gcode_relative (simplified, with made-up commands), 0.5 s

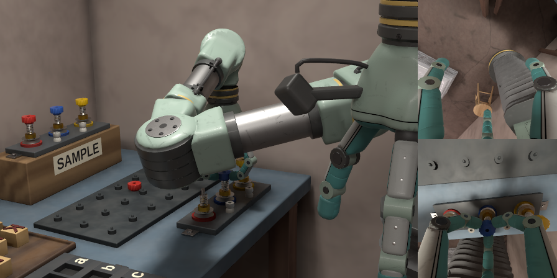R 139 -556 59, 0 1 -100, -98 18 0, 22, tips 0 -19 131, 17 7 132, -16 11 132. L 444 86 258, 0 0 -100, 0 -100 0, 142, tips 0 82 147, 71 -41 147, -71 -41 147. Base. Camera 826 362 468, -56 -78 -28, -81 59 -2

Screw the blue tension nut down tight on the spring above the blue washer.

T1 G91 G1 X-0.2 Y0.3 Z0.7 A0.1 B0.0 C46.2 S30.4
T1 M100 (thumb) 0.0 -8.3 2.0
T1 M100 (index) 9.9 3.5 3.5
T1 M100 (middle) -8.6 6.4 3.7
